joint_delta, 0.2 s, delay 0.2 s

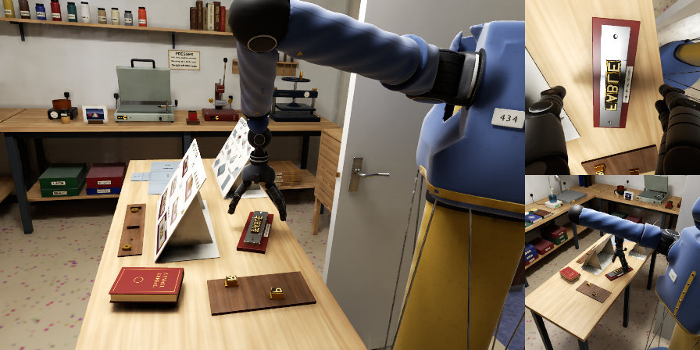R joints 105 33 112 130 57 -7 7, 172 -698 82, -2 2 -100, -26 96 3, 152, tips 0 -92 177, 15 89 178, -15 89 178. Torso joints 820. Base. Camera 1184 -284 624, -87 -35 -35, -39 92 6

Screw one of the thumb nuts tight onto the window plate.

R541477429530527535479471t500517500i500480500m500479500 B500500500
